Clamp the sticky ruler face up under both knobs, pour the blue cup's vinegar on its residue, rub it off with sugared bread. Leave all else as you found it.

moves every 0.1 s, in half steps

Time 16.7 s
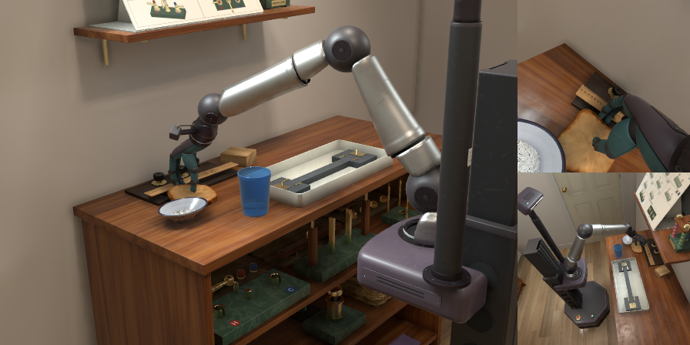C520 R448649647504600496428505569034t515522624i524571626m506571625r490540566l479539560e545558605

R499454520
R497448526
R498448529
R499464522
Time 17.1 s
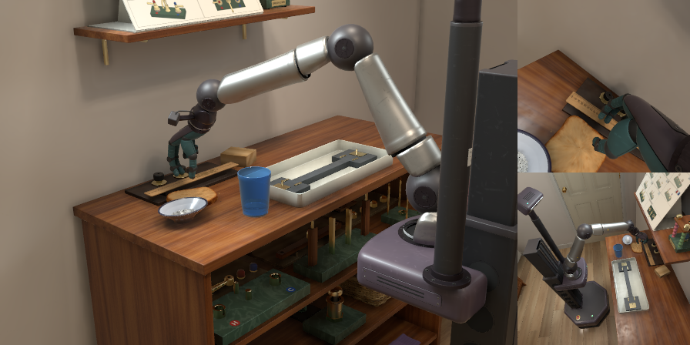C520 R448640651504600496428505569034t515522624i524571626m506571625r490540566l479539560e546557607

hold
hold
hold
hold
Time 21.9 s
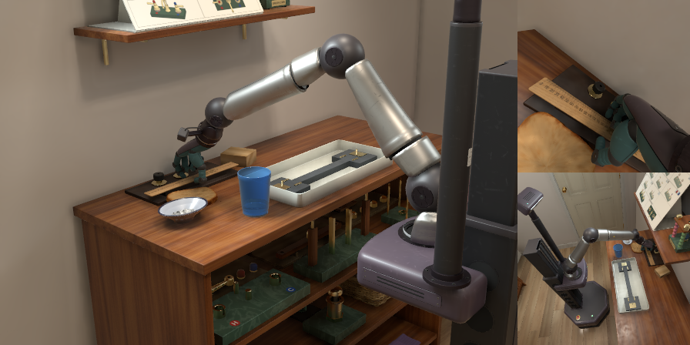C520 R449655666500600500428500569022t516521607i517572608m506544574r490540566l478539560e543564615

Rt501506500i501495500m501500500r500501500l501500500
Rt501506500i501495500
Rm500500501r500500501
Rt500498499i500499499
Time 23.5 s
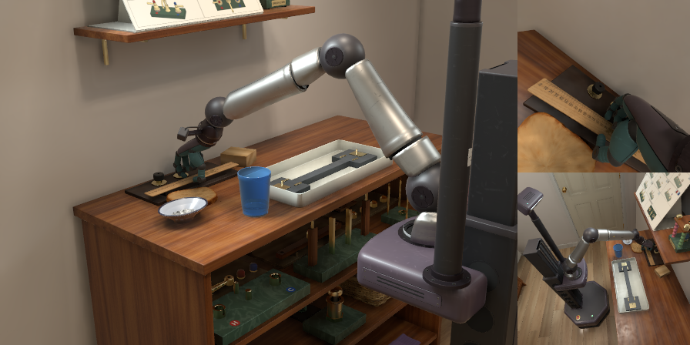C520 R449654667500600500428500569017t517524607i517568608m506544565r491541558l479540553e543563615

R502454501t501509497m500501498r499501498l500501499
R502442501
R502446501
R503462499r500501499l500501499
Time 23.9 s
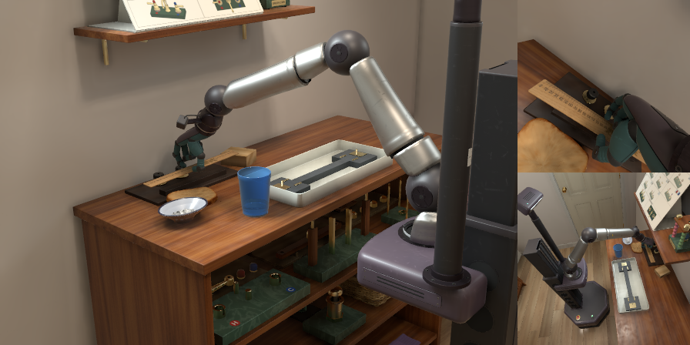C520 R449647667500600500428500570018t517524607i517568608m506545563r490542557l478541552e546561614

R503478499
hold
hold
hold
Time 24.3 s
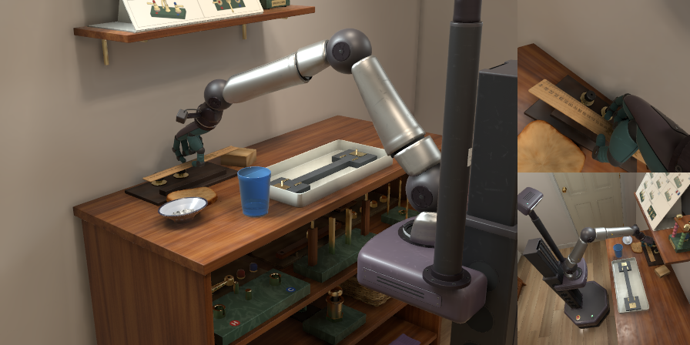C520 R449643667500600500428500570018t517524607i517568608m506545563r490543556l478542551e547561614

R521500502
R543500505
R578498512
R603498515
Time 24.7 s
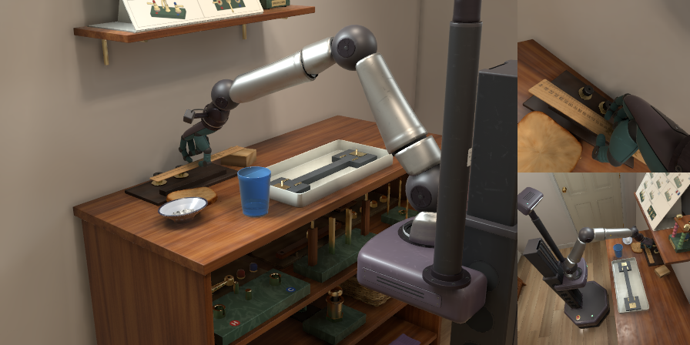C520 R455643667500600500428500569018t517524607i517568608m506545563r490543556l478542551e551558613

R628498519
R639498520497498501500
R645498521
R645500521
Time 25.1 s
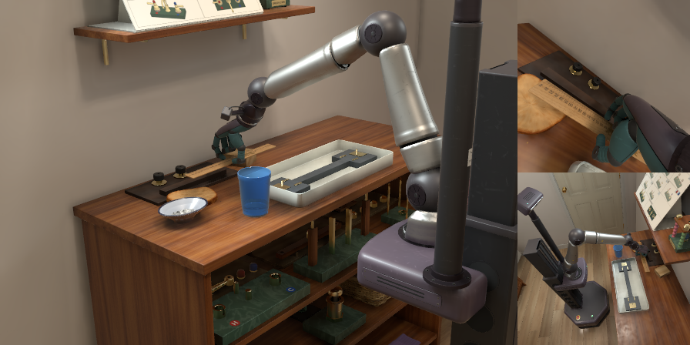C520 R478643671499600499428500569018t517524607i517568608m506545563r490543556l478542551e567551611

R646500519
R646500519
R646498519
R645498521499500502500
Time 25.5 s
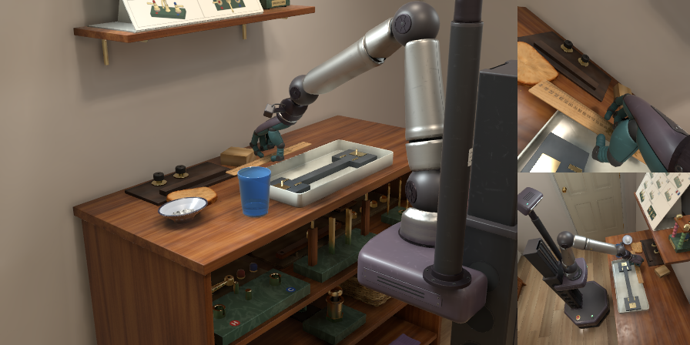C520 R501643674499600499427500569018t517524607i517568608m506545563r490543556l478542551e582546606

R645498521
R643502520
R624514519498500499500e566502490
R597528513e555506507
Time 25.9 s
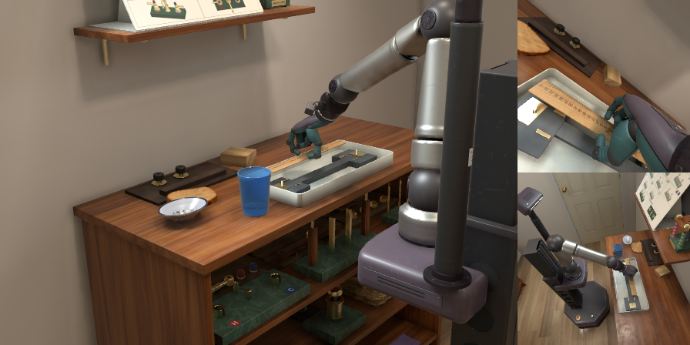C520 R528644678498600499428499569018t517524607i517568608m506545563r490543556l478542551e596545602

R559538509e537510520
R529536504e518508521
R509526500e505506516
hold
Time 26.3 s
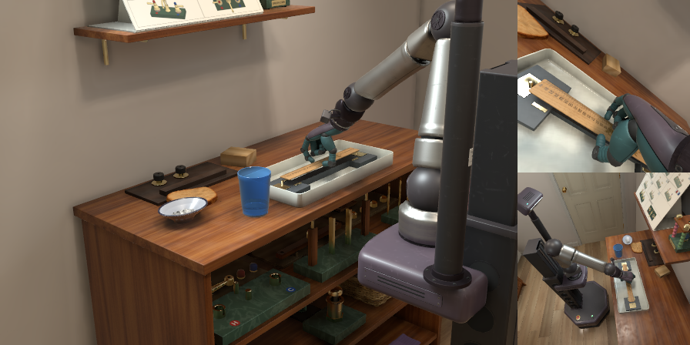C520 R536650679498600498427500569018t517524607i517568608m506545563r490543556l478542551e601547605

hold
hold
hold
hold
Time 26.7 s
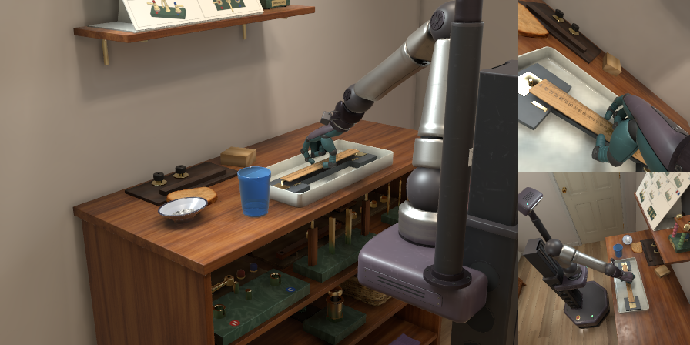C520 R536651679499600498427500569018t517524607i517568608m506545563r490543556l478542551e600547606

hold
hold
hold
R499506497507498508500
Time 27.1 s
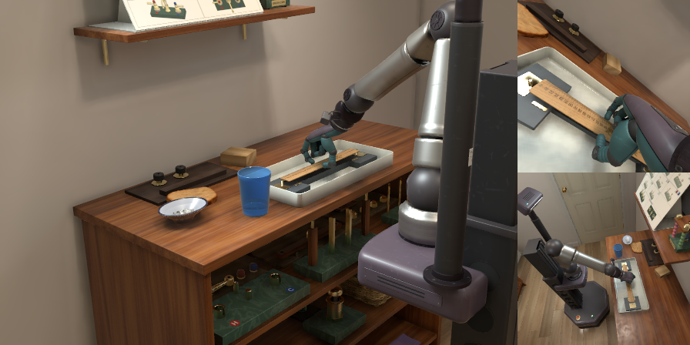C520 R536651679499600498427500569018t517524607i517568608m506545563r490543556l478542551e600547606

R499514497511498513500
R502518496513500514500
R503512499510500512500
R501508498507500508500
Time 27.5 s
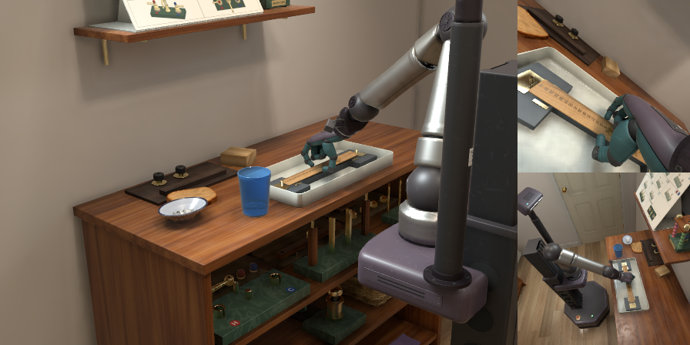C520 R536653679491600505427490568018t517524607i517568608m506545563r490543556l478542551e607549608

R501504498
R502502496
R504500497
R504500497496500495500
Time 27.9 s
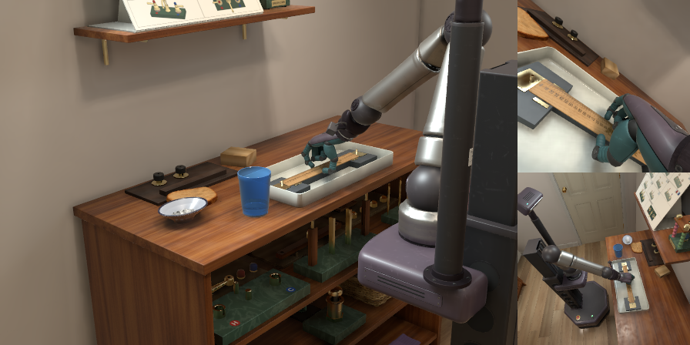C520 R536654679490599506428488568018t517524607i517568608m506545563r490543556l478542551e609550609

R501502498491500491500
R498502499487500486500
R497502501487500486500
R499500502490500488500
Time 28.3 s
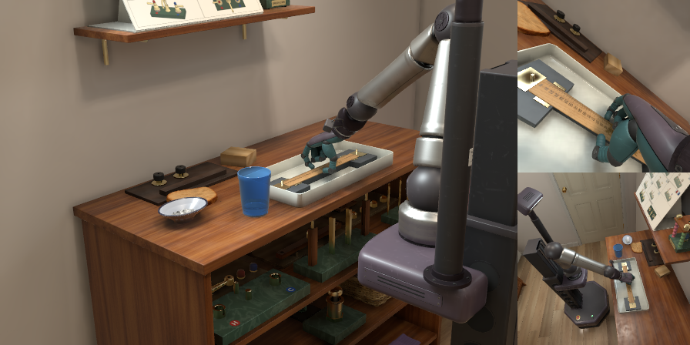C520 R536654679496600500427497568018t517524607i517568608m506545563r490543556l478542551e602548609

hold
hold
hold
hold
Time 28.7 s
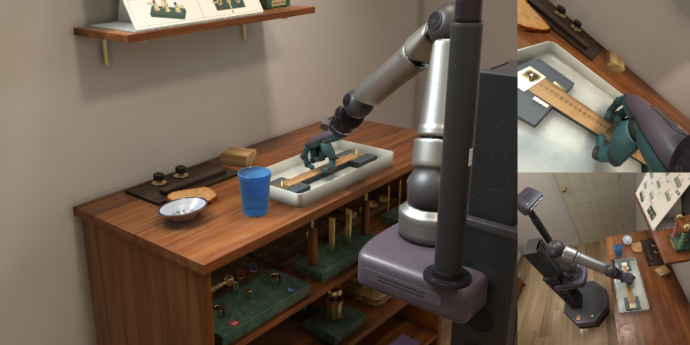C520 R536655679499600498427501568018t517524607i517568608m506545563r490543556l478542551e600548608

hold
hold
hold
hold
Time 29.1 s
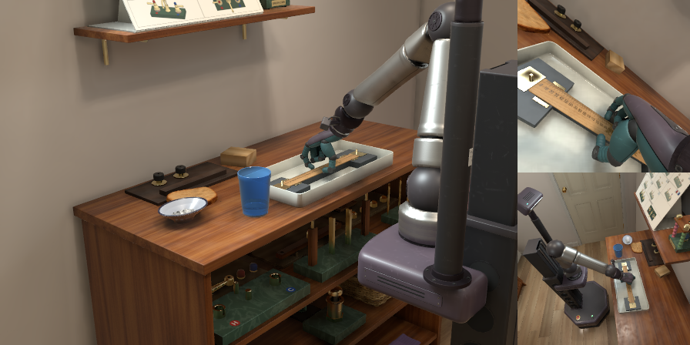C520 R536655679499600498427501568018t517524607i517568608m506545563r490543556l478542551e600548608

hold
Rt500504498i501495498
Rt500500499i500499500
Rt500498500i500502500
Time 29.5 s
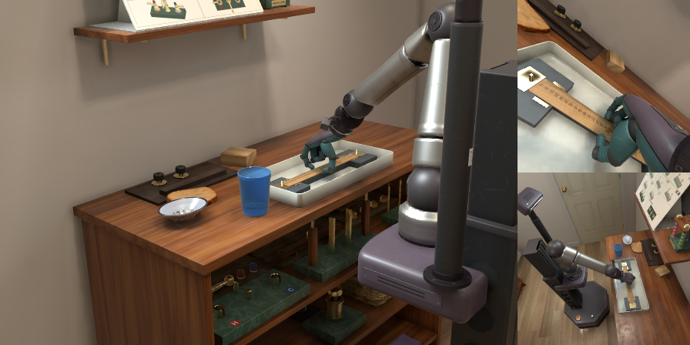C520 R536655679499600498427501568018t517524607i517568608m506545563r490543556l478542551e600548608

Rt499495500i499505500
Rt498491501i499511499m500499503r500499502l500499501
Rt499493500i499509499m500500506r500499504l500500503
Rt500496500i500505499m500500506l500499504
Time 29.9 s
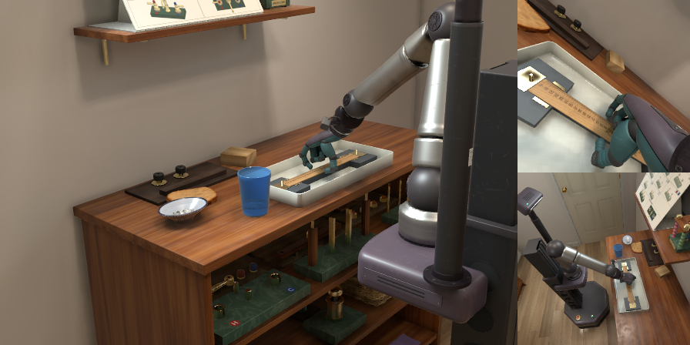C520 R536655679499600498427501568028t516517607i516576608m506544564r490542557l478541552e600548608

Ri500501500m500500506r500499506l501497504
Rm500499505r500499505l501498505
Rm500499504r500499505
R503488499m500500503r500500502
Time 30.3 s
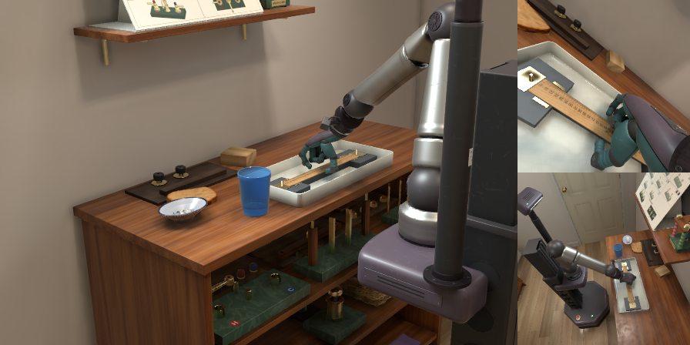C520 R536655679499600498427501568031t516515607i516578608m506543573r490540564l479539558e600548608

R501470498r500500502l500500502
R501454498
R501450498
R502460501
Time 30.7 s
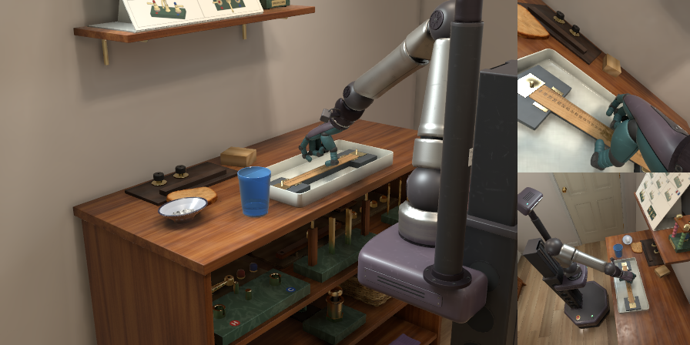C520 R536649679499600498427501568031t516515607i516578608m506544574r490540566l478539560e599546604

R500478500
hold
hold
hold
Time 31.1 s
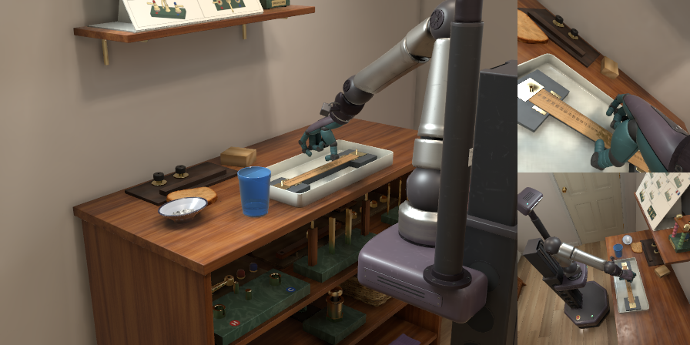C520 R536646679499600498427501568031t516515607i516578608m506544574r490540566l478539560e599545602

Rt500500501i500501502m500500501
Rt501496508i500506510m499501512
Rt502488515i502517517m498509532
Rt498478515i504523514m499537547
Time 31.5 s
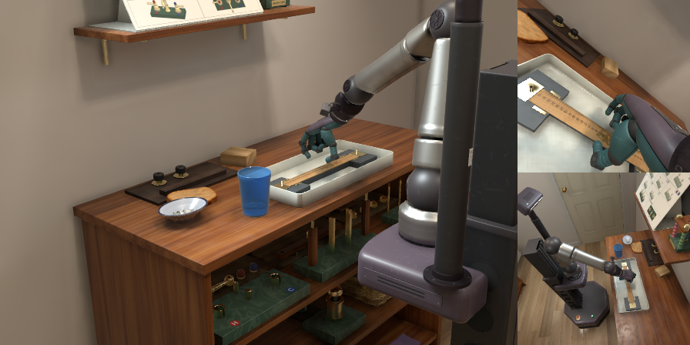C520 R536646679499600498427501568039t518511615i516586618m506544587r490540566l478539560e599545602

Rt498478508i507519506m501559538
Rt499485502i506509500m502547519
Rt499494499i504503499m502531503
Rt499497500m500512500
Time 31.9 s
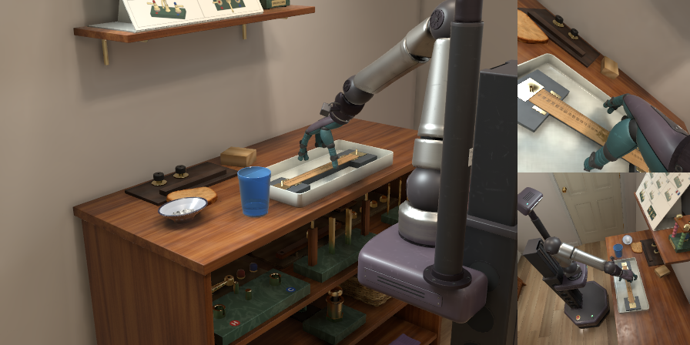C520 R536646679499600498427501568096t516490623i523605624m506597626r490540566l478539560e599545602

Rm500507500
hold
hold
R485494499502498501500t500511502i500484502m500488500
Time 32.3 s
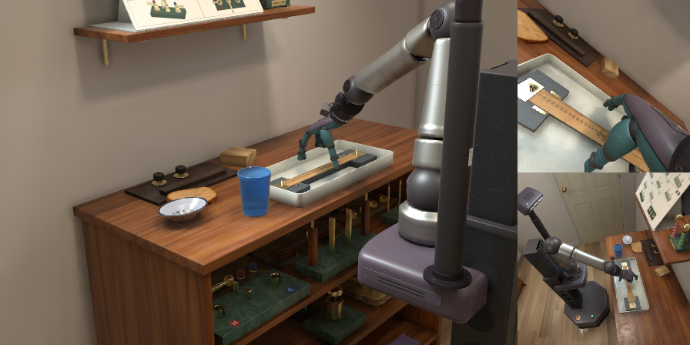C520 R536646679499600498427501568096t515488623i524606624m506606625r490540566l478539560e599545602

R462488500502496501500t500516502
R425478501500494500500t500514501i500486501m500489500
R394474502500490500500t500510500i500490500m500488500
R371472504500488500500t500508500i500490500m500488500
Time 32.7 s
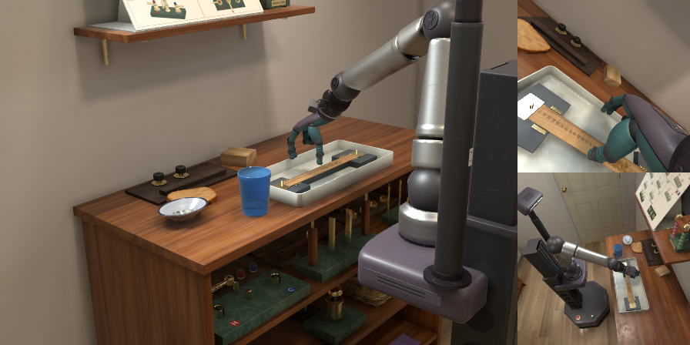C520 R525643680499600498425501566071t515504625i523588626m506592626r490540566l478539560e595546605

R361476505502486501500t500510500i500490500m500488500
R356480502502486501500t500510500i500496500m500489500
R353484503503486499500t500508500i500495500m500495500
R353486503503486499500t500501500m500496500
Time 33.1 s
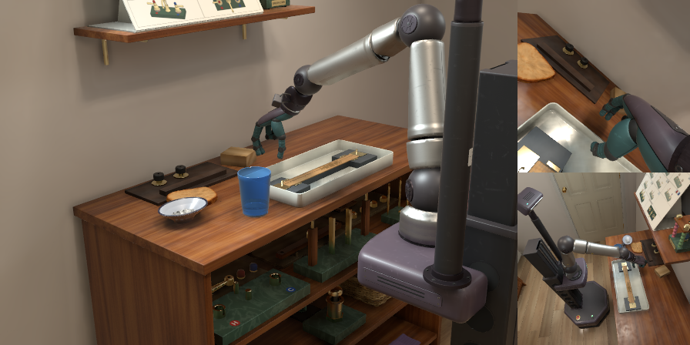C520 R499639681500600498419501559049t515515625i523579626m506578626r490540566l478539560e584549614

R353490503502486501500t500502500
R353492503502486501500t500503499i500498499m500496499r500500499l500500499
R353496503502488501500t500502500i500499500m500499500r500499500l501500500
R353500503502488501500t500501500r500499500
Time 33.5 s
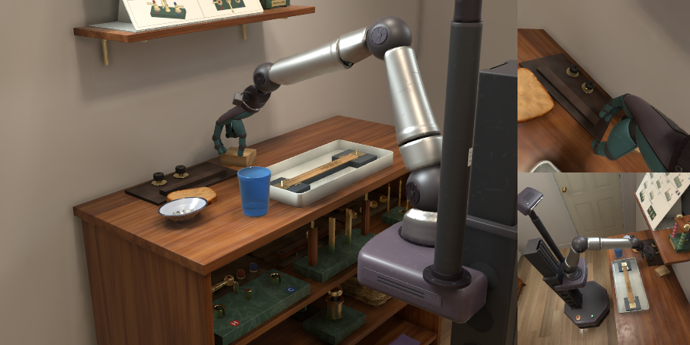C520 R473638682500600499415501552043t515518624i523576625m506575625r490540566l478539559e568557624

R358504503502486501500r500500501
R372510502502488501500
R391512501502490501500
R420510500502492501500
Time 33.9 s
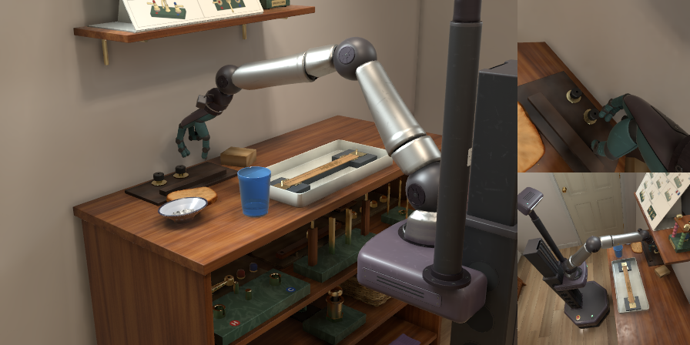C520 R449639682501600499411501545044t515517625i523576626m506576626r490540567l479539560e551569630

R447508501
R472504501
R490500502
hold
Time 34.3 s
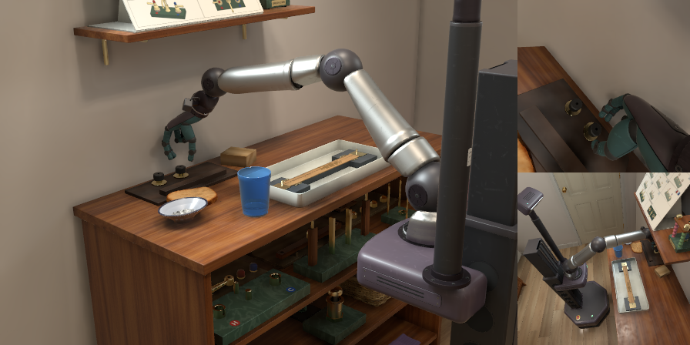C520 R442641682501600500410501543044t515517625i523576626m506576626r490540567l479539560e545574631

hold
hold
hold
hold
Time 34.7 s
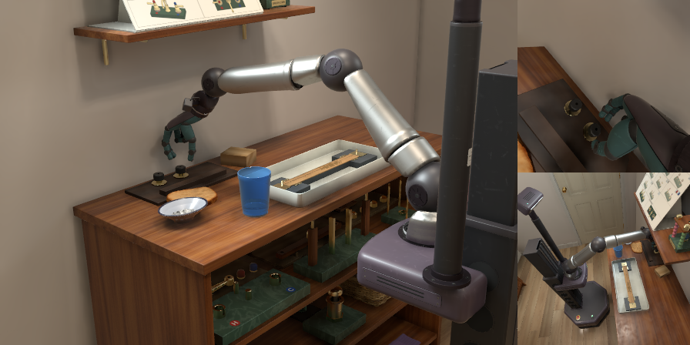C520 R442641682500600500410500543044t515517625i523576626m506576626r490540567l479539560e545574631

hold
hold
R502510501
R502524505
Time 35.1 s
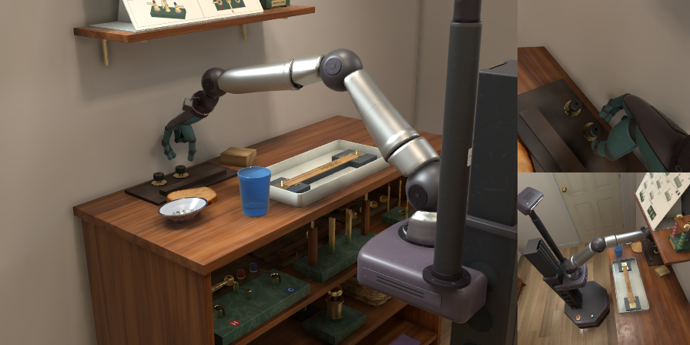C520 R442641682500600500410500543044t515517625i523576626m506576626r490540567l479539560e545575631

R501538507
R499542506t500503499i500498499m500499499
R501538503t500502500m500498500
R502532501i500499500
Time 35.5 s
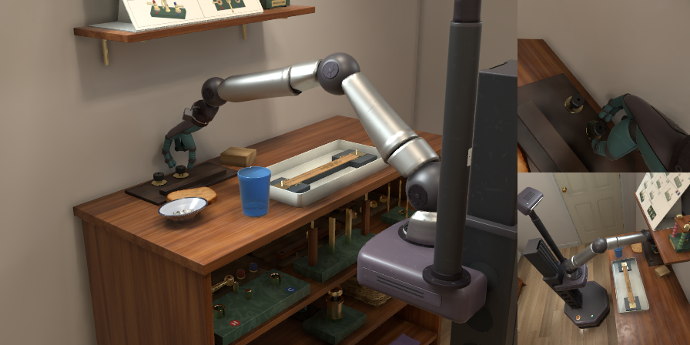C520 R441648684500600500410500543041t515519624i523574625m506575625r490540567l479539560e544577633

R503518499
hold
hold
Rt500506500i500494500m500495500
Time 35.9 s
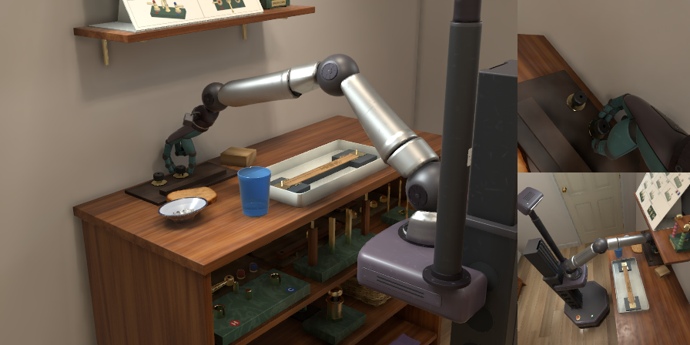C520 R441651684500600500410500543040t515519625i523575626m506574626r490540567l479539560e543578633

hold
Rt500506500i500494500m500494500
Rt500506500i500494500m500494500
Rt500505500i500495500m500495500
